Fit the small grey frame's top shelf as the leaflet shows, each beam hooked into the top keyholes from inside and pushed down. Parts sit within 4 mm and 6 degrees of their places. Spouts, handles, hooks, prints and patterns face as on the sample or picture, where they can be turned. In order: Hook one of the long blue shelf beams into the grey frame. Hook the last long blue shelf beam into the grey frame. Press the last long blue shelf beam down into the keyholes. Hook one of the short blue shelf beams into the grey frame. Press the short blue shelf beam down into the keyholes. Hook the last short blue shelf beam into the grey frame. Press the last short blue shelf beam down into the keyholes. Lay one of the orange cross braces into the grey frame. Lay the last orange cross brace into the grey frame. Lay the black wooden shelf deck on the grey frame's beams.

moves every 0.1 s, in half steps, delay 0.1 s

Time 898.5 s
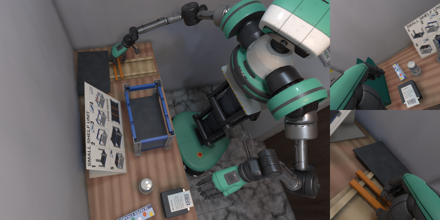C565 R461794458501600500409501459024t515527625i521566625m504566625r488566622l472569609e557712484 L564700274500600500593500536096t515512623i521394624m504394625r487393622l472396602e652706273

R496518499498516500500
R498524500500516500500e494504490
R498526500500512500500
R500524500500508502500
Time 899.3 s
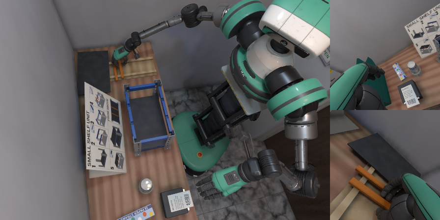C565 R463801458501600499404500472024t515527625i521566625m504566625r488566622l472569609e558714483 L564700274500600500593500536096t515512623i521394624m504394625r487393622l472396602e652706273

R512504503
R502506500
R496508499
R496506499
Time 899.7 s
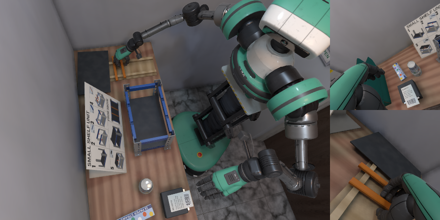C565 R465802459501600499404500471024t515527625i521566625m504566625r488566622l472569609e560714485 L564700274500600500593500536096t515512623i521394624m504394625r487393622l472396602e652706273

hold
hold
hold
Rt500506500i500496500m500495500r500494500l500494500
hold
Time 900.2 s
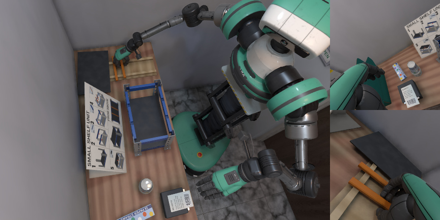C565 R465802459501600499404500472024t515527625i521566625m504566625r488566622l472568609e559714484 L564700274500600500593500536096t515512623i521394624m504394625r487393622l472396602e652706273

Rt500505500i500496500m500495500r500494499l500494500
Rt500505500i500496500m500495500r500494499l500494500
Rt500501500i500496500m500495500r500494500l500494500
Ri500497500m500500499r499500500l500494500
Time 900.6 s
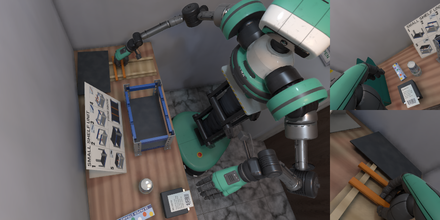C565 R465802459501600499404500471013t515532625i521561625m504560626r488558622l472560610e559714484 L564700274500600500593500536096t515512623i521394624m504394625r487393622l472396602e652706273

R500500500t500509497i500498499m500499499r500499500l500499500
Rt501516495i499496498m500498499r500498499
Rt501520493i499493497m500495498
Rt501517494i499491497r500497499
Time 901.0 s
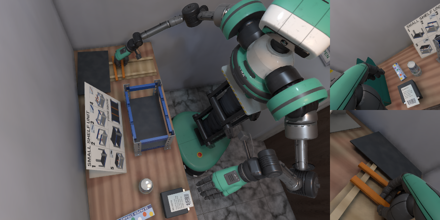C565 R465802459501600499404500471011t516535624i521562625m504560625r487558622l472557610e559714484 L564700274500600500593500536096t515512623i521394624m504394625r487393622l472396602e652706273

Ri500490497
Rr501497499
R500490500
R500472500
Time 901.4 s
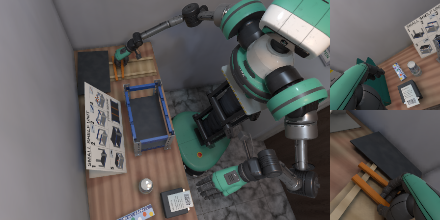C565 R465802459501600499404500472010t516535624i521562625m504559625r488557622l472558610e559714484 L564700274500600500593500536096t515512623i521394624m504394625r487393622l472396602e652706273

R500454500
R500442500
R500450500
R500474500t499516495
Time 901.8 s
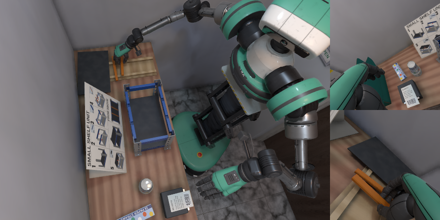C565 R464793459501600499404500472010t516535624i521562625m504559625r488557622l472558610e560710489 L564700274500600500593500536096t515512623i521394624m504394625r487393622l472396602e652706273

hold
hold
hold
R503474495
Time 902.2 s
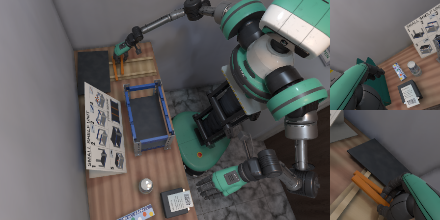C565 R464791459501600499404501472011t516535624i521561625m504559625r488557622l472558610e561709490 L564700274500600500593500536096t515512623i521394624m504394625r487393622l472396602e652706273

R505448489500498500500
R508420484500496500500
R510402478500494500500
R513394474500492500500
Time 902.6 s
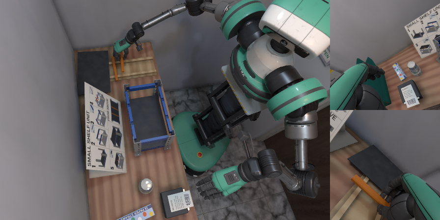C565 R466779456501600499405500470011t516535624i521561625m504559625r488557622l472558610e562704494 L564700274500600500593500536096t515512623i521394624m504394625r487393622l472396602e652706273

R514396469500488500500
R515400465500478500500
R519410459499470498500
R522430456499466498500
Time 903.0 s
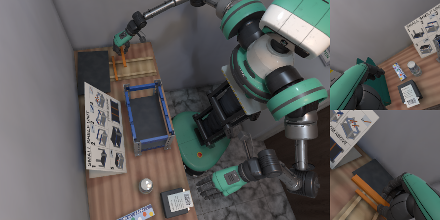C565 R469758449500600499409500459010t516535624i521561625m504559625r488557622l472558610e563694499 L564700274500600500593500536096t515512623i521394624m504394625r487393622l472396602e652706273

R523452450500462500500t498516494m501495498r500498499
R524468446500462500500
R525478442498462500500
R528486439498462500500
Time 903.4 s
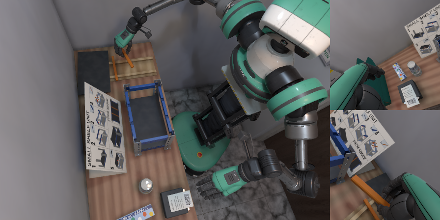C565 R474748439501600499423500436011t516535624i521561625m504559625r488557622l472558610e562692500 L564700274500600500593500536096t515512623i521394624m504394625r487393622l472396602e652706273

R530490440498462500500e485512486
R530492438498462500500e484514483
R529496437498462500500e483520479
R529498435500462500500
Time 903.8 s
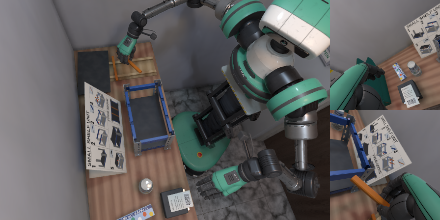C565 R480746426501600498444499417011t515535624i521561625m504559625r488557622l472558610e560695497 L564700274500600500593500536096t515512623i521394624m504394625r487393622l472396602e652706273

R529498435500464500500
R531500434499464498500
R531500436498462500500
R531500436500462500500
